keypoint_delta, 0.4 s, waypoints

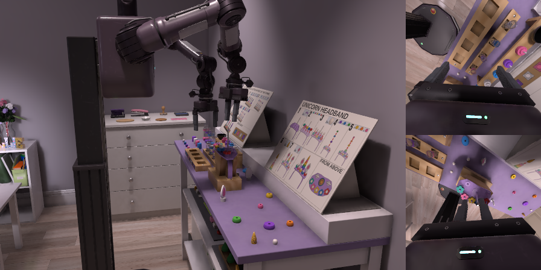R 109 251 1356, -10 99 -10, 72 0 -70, 26. L 11 332 1590, 0 100 0, 74 0 67, 110. Base. Camera 514, 0 23 97, 100 1 0

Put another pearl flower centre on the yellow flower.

R532538560506501497517501511 L500500500500500500500500500 B500500500
